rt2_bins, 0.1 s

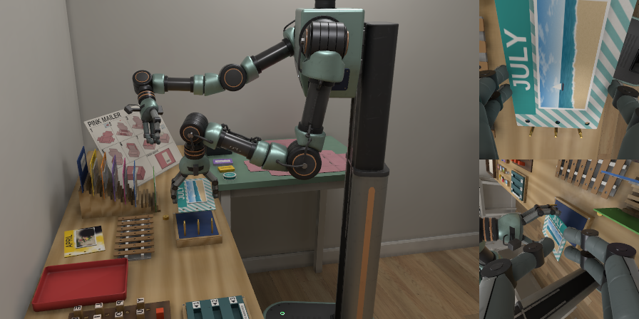R 586 40 251, -32 69 -65, 45 -49 -75, 10, tips 0 -14 146, 12 13 146, -12 13 146. L 439 184 112, 7 -22 -97, -97 -25 -1, 106, tips 0 63 146, 12 -60 147, -12 -60 147. Base. Camera 214 1430 668, 7 -94 -33, -100 -7 -1

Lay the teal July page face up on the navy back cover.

0 128 128 128 128 128 128 236 128 128 128 128 128 128 128 128 128 128 130 127 132 129 128 71 128 128 128 128 128 128 128 128 128 128 128 128
